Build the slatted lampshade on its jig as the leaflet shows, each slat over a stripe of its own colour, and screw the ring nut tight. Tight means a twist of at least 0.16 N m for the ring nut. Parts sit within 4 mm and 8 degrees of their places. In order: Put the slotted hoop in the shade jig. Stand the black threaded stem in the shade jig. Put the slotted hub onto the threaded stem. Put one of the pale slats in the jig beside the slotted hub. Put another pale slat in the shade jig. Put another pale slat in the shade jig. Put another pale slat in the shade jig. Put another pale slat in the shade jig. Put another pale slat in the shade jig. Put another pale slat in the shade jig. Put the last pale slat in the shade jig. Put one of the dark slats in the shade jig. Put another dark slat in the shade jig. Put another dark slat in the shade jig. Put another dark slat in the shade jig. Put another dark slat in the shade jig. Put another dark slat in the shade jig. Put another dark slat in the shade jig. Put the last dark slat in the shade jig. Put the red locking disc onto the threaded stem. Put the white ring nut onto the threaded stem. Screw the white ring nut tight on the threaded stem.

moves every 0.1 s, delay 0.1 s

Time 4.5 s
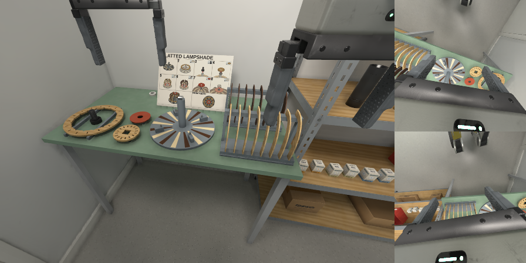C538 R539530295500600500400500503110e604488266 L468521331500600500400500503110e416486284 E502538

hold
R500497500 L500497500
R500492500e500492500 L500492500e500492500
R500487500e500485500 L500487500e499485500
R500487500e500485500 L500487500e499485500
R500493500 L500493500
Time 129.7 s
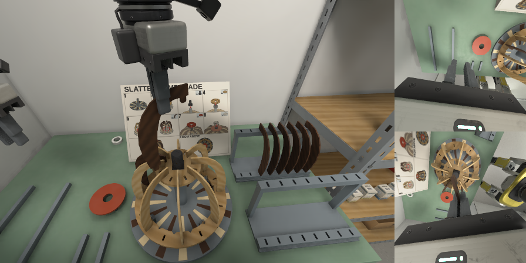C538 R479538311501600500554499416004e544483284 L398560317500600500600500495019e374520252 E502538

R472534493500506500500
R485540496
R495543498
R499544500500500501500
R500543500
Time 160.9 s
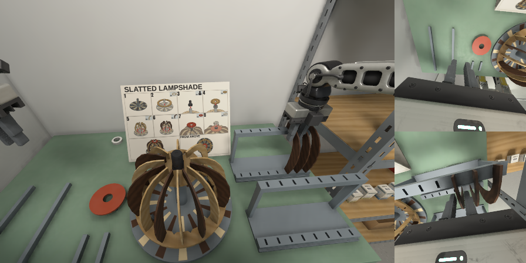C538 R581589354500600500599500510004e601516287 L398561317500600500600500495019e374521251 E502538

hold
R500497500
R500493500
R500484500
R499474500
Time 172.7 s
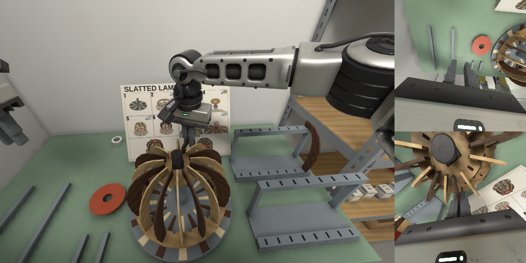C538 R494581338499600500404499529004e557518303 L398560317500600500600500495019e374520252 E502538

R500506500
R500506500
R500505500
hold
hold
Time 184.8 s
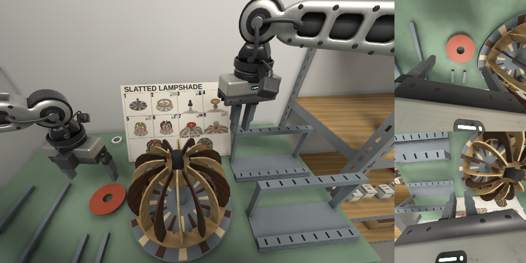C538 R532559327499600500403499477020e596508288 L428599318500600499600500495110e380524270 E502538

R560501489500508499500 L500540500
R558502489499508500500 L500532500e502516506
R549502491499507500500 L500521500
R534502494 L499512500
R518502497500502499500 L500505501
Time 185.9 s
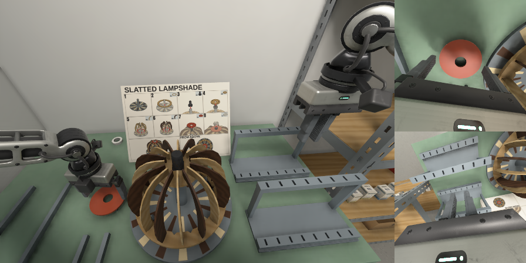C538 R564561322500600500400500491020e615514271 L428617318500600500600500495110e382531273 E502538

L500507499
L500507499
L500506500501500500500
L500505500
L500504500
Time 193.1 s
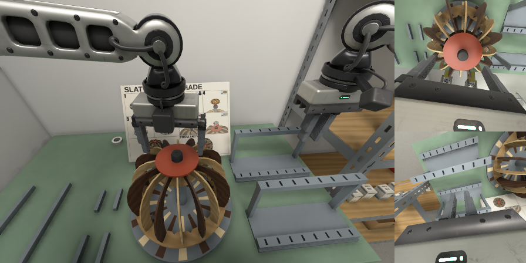C538 R564560322500600500400500491020e615512271 L485562316500600501600500495110e416502296 E502538

hold
L500501501
hold
hold
hold
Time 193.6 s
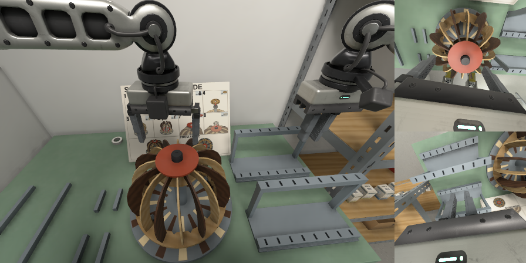C538 R564561322500600500400500491020e615512271 L484560320500600500600500495110e416502295 E502538

hold
B500500496
B500500489
B500500480
B500500472
B500500463
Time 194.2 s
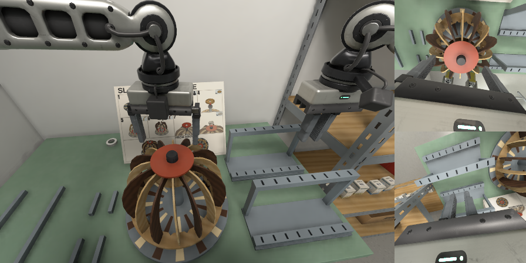C538 R564560322500600500400500491020e615512271 L484561320500600500600500495110e416502295 E502538

R501500500 B500500455
L501500500 B500500448
R501500499 B500500442
B500500436
B500500430
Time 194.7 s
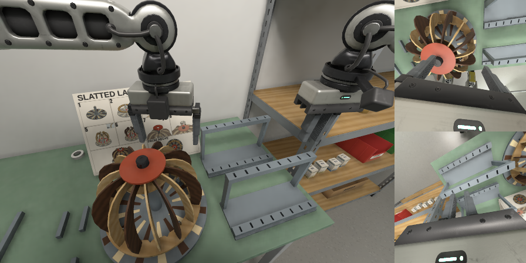C538 R564561322500600500400500491020e615513271 L484561320500600500600500495110e416502295 E502538

B500500425
B500500422
L501500500 B500500419
B500500417
R501500500 B500500416
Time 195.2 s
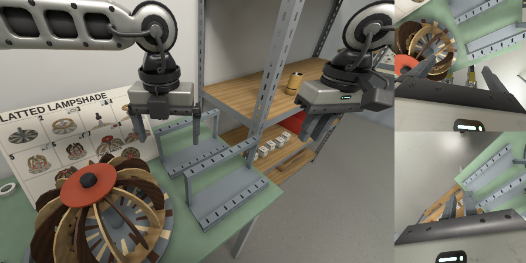C538 R564560322500600500400500491020e615513271 L484561320500600500600500495110e416502295 E502538

B500500416
B500500417
B500500419
B500500422
B500500425
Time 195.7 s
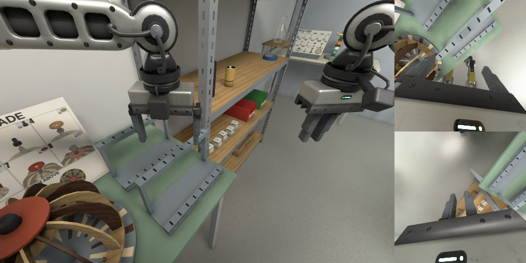C538 R564561322500600500400500491020e615513271 L484561320500600500600500495110e416502295 E502538

B500500429
B500500434
R499500500 L499500500 B500500441
B500500448
B500500455
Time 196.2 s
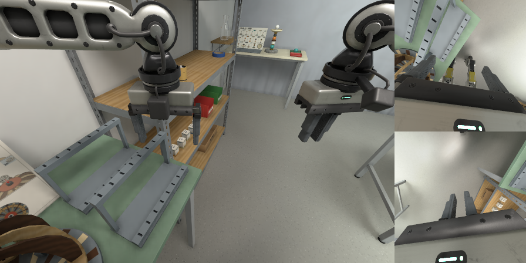C538 R564561322500600500400500491020e615513271 L484561320500600500600500495110e416502295 E502538

B500500462
B500500470
R499500500 L499500500 B500500478
B500500487
R499500501 L499500500 B498500496
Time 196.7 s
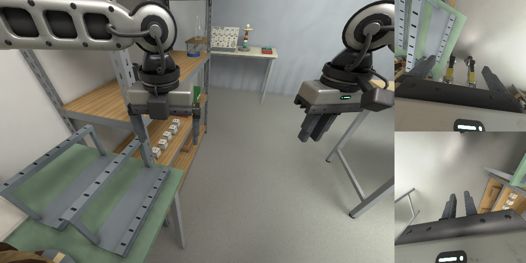C538 R564561322500600500400500491020e615513271 L484561320500600500600500495110e416502295 E502538

B489500505
B473500512
B458500517
B450499520
B450499521
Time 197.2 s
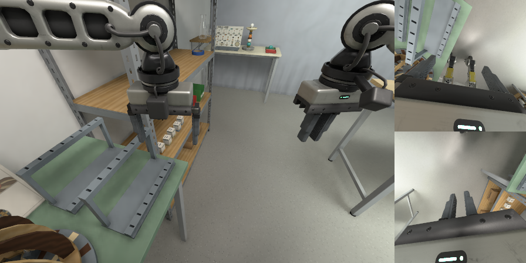C538 R564560322500600500400500491020e615513271 L484560320500600500600500495110e416502296 E502538

B458499518
B472500512
B489500506
B503500511
B510500525
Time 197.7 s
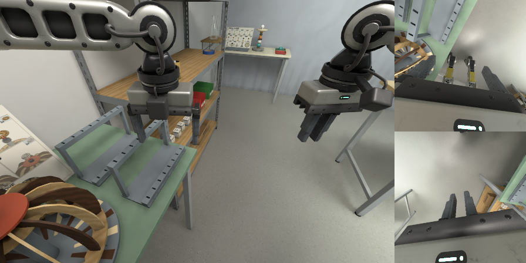C538 R564560322500600501400500491020e615513271 L483560320500600500600500495110e416502296 E502538

L499501501 B513500543
R498499500 L498500499 B516501556
R498500500 B518501565
B518501568
B517501565
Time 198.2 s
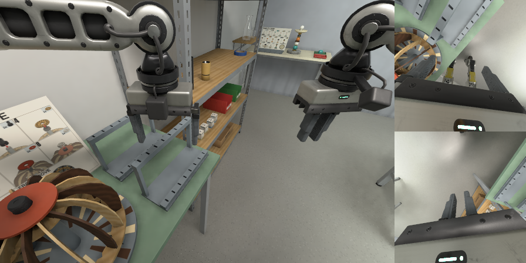C538 R563561322500600500400500491020e615512271 L483561319500600500600500495110e415502295 E502538

B515501557
B512501545
B508500530
B504500513
R502499499
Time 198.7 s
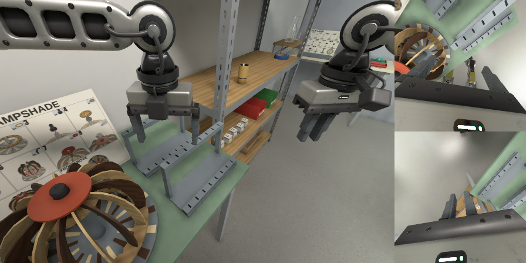C538 R564561322500600500400500491020e615512271 L483561319500600500600500495110e416502295 E502538

L501500500
hold
L500500500
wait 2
L500500500 E502501
E519506
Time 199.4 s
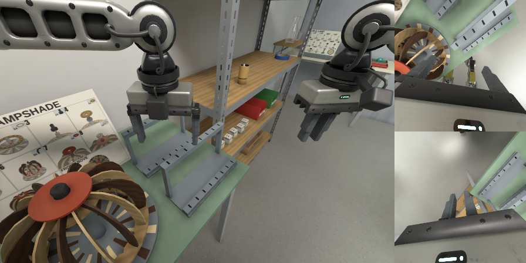C538 R564560322500600500400500491020e615512271 L484561320500600500600500495110e416502295 E502538

E547515
E574523
E585527
E573523
hold
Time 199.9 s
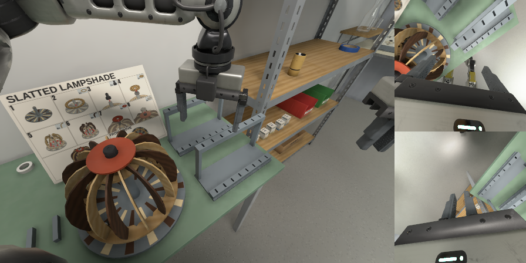C544 R591558297500600500403500524020e622510233 L514558321500600500593500462110e442500321 E521544

hold
hold
hold
hold
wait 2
L499499500500501500460
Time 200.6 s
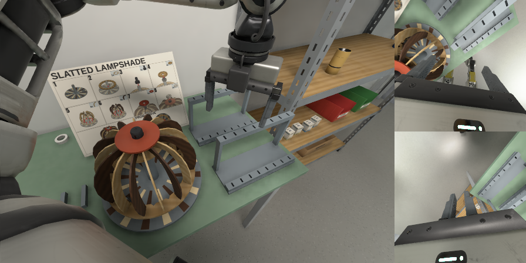C545 R595558291500600500405500531020e622510224 L521558320500600500590500456110e449500325 E526546

L496498501499503498460
L488498503497508495472
L479498504495513492500
L467498505495519488500
L458499505496523486500
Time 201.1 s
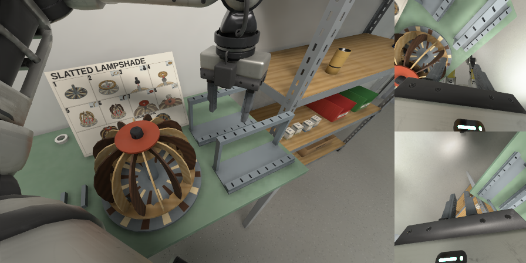C545 R595558291500600500405500531020e622510224 L514557322509599495582490443065e434505325 E526546

L451500504497524486500
L448501503498523487500
L446502503500522489500
L445504502502522490500
L445505502504521491500
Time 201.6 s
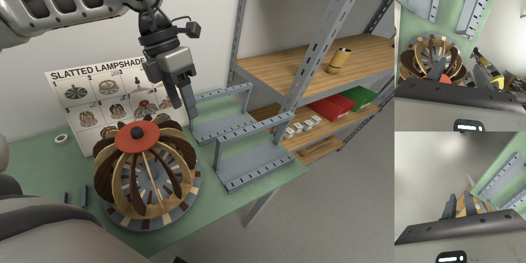C545 R595558291500600500405500531020e622510224 L487557323528595484546472416065e401520311 E526546

L444506502505519493500
L443507502505519494500
L443508503506518495500
L442509503507517497500
L442511503507517498500e483516461
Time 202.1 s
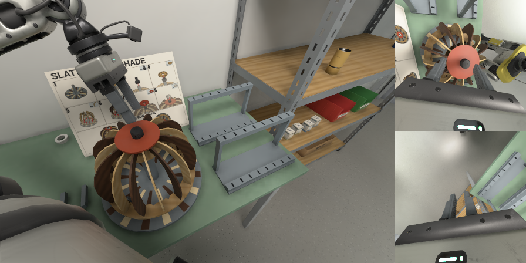C545 R595558291500600500405500531020e622510224 L457561324534592483511478403065e383530287 E526546

L442512504508517499500e487515464
L442513505509517500500e491516468
L442514506509516501500
L443516507509516503500
L443518509510516504500
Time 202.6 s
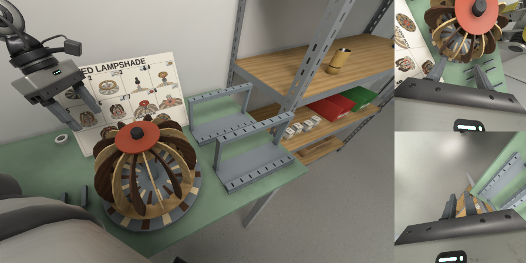C545 R595558291500600500405500531020e622510224 L426568326531594488481493402065e378537270 E526546

L443520510511516505500e497499480
L444522512511516507500
L445523514511517508500
L446525517511517509500
L447528520512518511500e500502497
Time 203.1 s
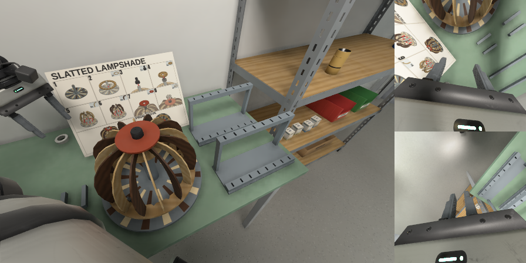C545 R595558291500600500405500531020e622510224 L397579332520598499453508412065e377537262 E526546

L449531524512518512500e500502502
L452533528511518513500e501502507
L456537531510519514500
L462539535510519515500
L469542536509518515500
